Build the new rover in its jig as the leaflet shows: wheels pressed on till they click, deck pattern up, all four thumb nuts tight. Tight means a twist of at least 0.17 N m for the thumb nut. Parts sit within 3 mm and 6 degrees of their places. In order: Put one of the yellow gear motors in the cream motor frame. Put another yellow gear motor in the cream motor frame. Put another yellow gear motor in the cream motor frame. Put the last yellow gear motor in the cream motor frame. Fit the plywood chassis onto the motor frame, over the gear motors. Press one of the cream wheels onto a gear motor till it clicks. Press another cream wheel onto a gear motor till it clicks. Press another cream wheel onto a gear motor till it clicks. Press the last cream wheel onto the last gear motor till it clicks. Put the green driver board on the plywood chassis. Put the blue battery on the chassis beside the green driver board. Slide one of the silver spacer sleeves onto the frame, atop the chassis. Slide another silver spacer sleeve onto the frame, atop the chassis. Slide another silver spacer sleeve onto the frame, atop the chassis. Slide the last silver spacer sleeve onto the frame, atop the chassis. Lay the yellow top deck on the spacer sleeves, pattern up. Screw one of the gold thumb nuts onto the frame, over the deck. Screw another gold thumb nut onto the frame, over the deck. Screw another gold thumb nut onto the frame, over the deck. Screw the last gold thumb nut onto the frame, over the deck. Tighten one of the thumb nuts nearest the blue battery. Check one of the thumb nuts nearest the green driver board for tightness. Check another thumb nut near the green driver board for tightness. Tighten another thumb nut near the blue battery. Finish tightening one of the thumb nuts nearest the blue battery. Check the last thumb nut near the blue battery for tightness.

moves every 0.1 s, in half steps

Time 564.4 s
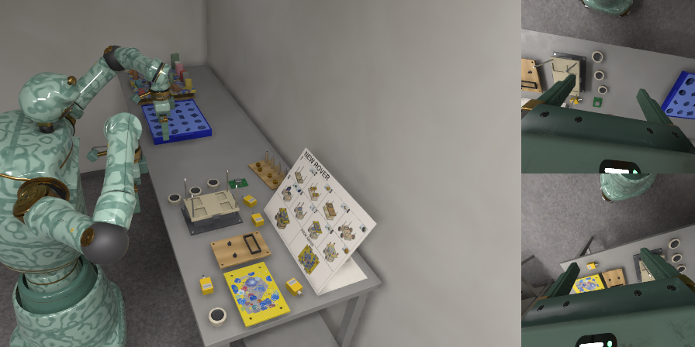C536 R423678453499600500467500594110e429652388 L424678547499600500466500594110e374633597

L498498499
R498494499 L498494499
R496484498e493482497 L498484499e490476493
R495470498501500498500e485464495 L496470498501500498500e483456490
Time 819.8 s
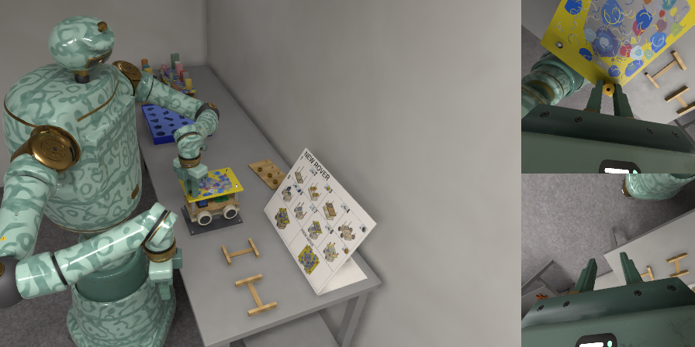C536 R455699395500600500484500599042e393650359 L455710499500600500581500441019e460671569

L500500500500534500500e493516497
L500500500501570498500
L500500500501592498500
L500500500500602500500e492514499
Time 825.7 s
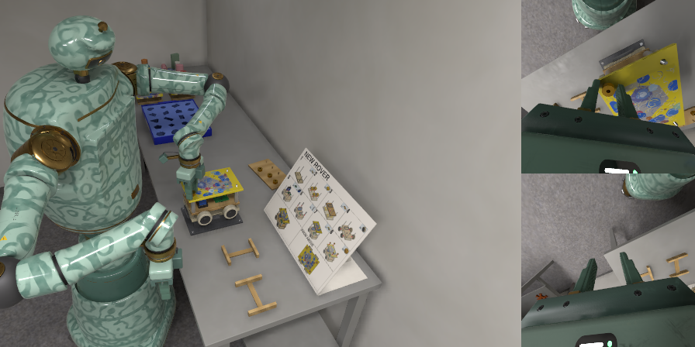C536 R455699395500600500484500599042e393650359 L455711499501600501519499598030e469641568

L500498500500458500500
hold
hold
L497500501500500500482
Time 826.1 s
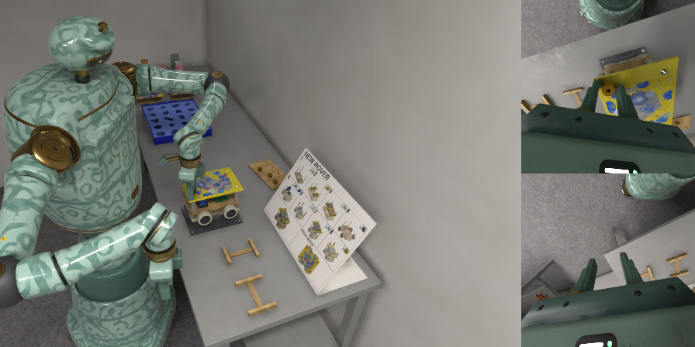C536 R455699395500600500484500599042e393650359 L455711499500600501508499600029e470639567

hold
hold
L498500499
L498500499500514500500
L498500499500548500490e498518504
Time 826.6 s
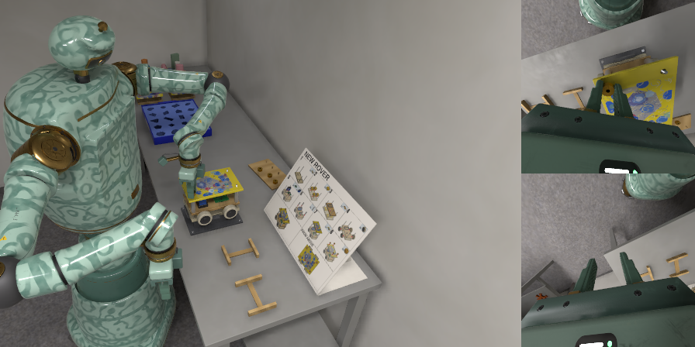C536 R455699395500600500484500599042e393650359 L455711499500600501511499599020e470640568

L498500499500580500500
L498500499500598500500
L498500499500606500500
L498500499500612500500e495530506
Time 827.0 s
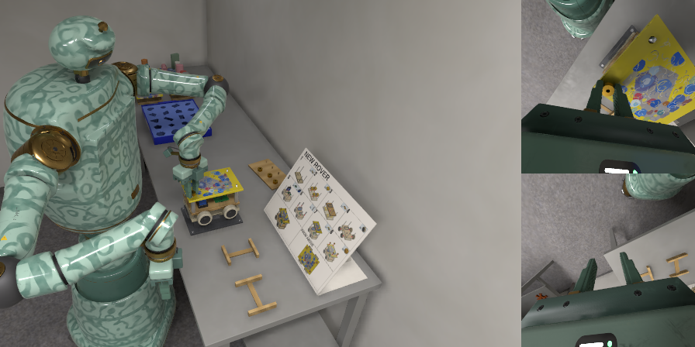C536 R455699395500600500484500599042e393650359 L455711499500600500562499578019e469644569

L498500499500612500500
L498500499500610500500
L499500497501610498500e496528500
L497500497501610498500
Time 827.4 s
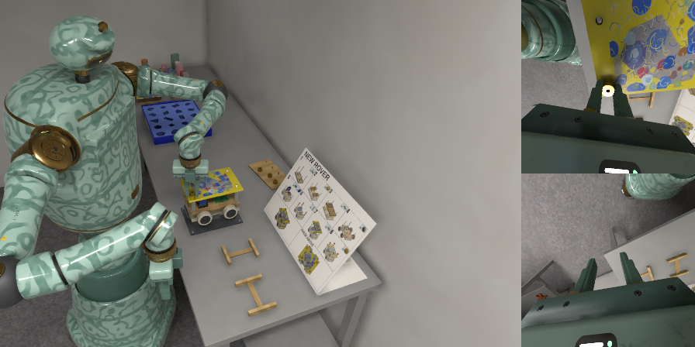C536 R455699395500600500484500599042e393650359 L455711499500600500600500499019e468650570

L496500498501612498500
L496500498500612500500e491530500
L496500498500610500500
L496500498500612500500
